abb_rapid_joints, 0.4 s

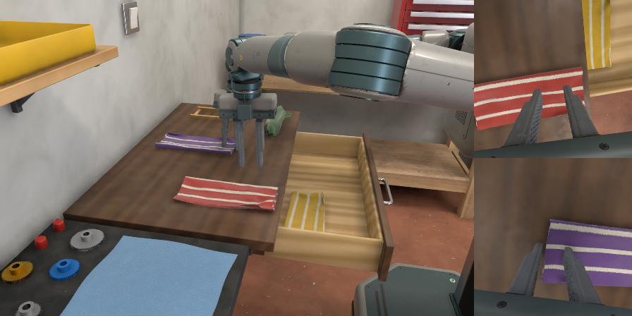R joints 84 11 -83 68 -103 90 -34, 743 -28 825, 11 0 -99, 99 0 11, 34. L joints 107 36 -109 92 107 -83 -38, 636 222 902, -7 0 -100, -100 0 7, 34. Torso joints 595. Base. Camera 492 1058 1333, 19 -88 -45, -98 -21 1
T_ROB_R: MoveAbsJ [84.0,11.1,-82.8,67.7,-103.2,89.5,-33.8], vmax, fine, tool0;
T_ROB_R: g_MoveTo 33.8;
T_ROB_L: MoveAbsJ [107.5,36.1,-109.3,92.2,106.8,-83.1,-37.9], vmax, fine, tool0;
T_ROB_L: g_MoveTo 33.9;
Set_torso [595.3];
Set_base [0.0,0.0,0.0];

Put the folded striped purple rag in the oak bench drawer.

T_ROB_R: MoveAbsJ [84.0,10.9,-83.0,67.2,-103.7,89.1,-34.1], vmax, fine, tool0;
T_ROB_R: g_MoveTo 23.3;
T_ROB_L: MoveAbsJ [107.4,36.1,-109.3,92.1,106.9,-83.2,-38.0], vmax, fine, tool0;
Set_base [0.2,-0.2,0.0];
